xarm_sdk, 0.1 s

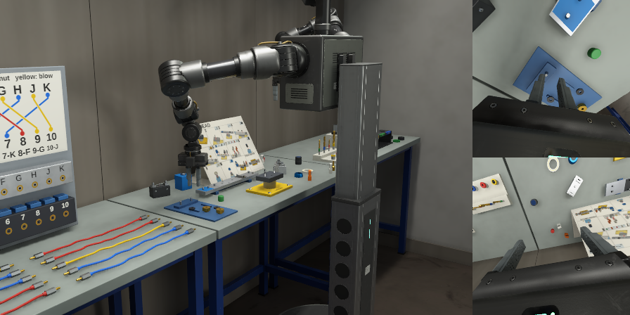R 486 -405 362, 0 0 -100, 0 100 0, 110. L 418 353 89, -1 0 -100, -91 -42 1, 25. Base. Camera -867 1745 613, 59 -77 -22, -79 -61 -1
right.set_servo_cartesian([486.1, -404.7, 362.1, -180.0, 0.0, 180.0])
right.set_gripper_position(850)
left.set_servo_cartesian([417.6, 353.1, 88.5, 179.6, 0.1, -65.1])
left.set_gripper_position(195)
base.move(0.0, 0.0, 0.0)

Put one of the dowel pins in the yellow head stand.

right.set_servo_cartesian([486.6, -405.5, 361.5, -180.0, 0.0, 179.9])
left.set_servo_cartesian([416.6, 366.1, 67.4, 180.1, 0.2, -60.6])
left.set_gripper_position(199)
